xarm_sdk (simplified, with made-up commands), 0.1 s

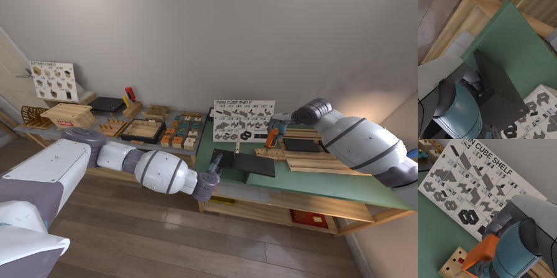R 739 -242 233, 0 0 -100, 94 34 0, 35, tips 22 30 153, 30 85 155, 5 85 154. L 593 31 124, 96 -29 0, 0 0 100, 50, tips 21 -23 154, 30 -93 154, 6 -94 154. Base. Camera 130 14 755, 70 12 -71, 17 -99 0
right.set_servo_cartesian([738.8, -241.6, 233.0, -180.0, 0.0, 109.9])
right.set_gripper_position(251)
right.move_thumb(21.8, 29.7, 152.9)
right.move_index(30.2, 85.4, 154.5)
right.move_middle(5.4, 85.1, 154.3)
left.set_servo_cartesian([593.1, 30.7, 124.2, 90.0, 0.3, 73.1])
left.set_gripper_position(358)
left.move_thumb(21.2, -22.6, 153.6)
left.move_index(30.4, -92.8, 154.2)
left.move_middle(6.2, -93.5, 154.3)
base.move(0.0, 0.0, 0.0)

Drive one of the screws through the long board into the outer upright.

right.set_servo_cartesian([738.9, -242.0, 230.5, -179.9, 0.1, 109.8])
right.set_gripper_position(148)
right.move_thumb(24.8, 69.7, 137.9)
right.move_index(29.6, 60.6, 146.6)
right.move_middle(6.0, 68.3, 148.3)
left.set_servo_cartesian([593.8, 30.5, 124.6, 90.0, 0.3, 73.1])
left.set_gripper_position(360)
left.move_thumb(21.6, -22.5, 153.3)
left.move_index(30.4, -92.0, 154.4)
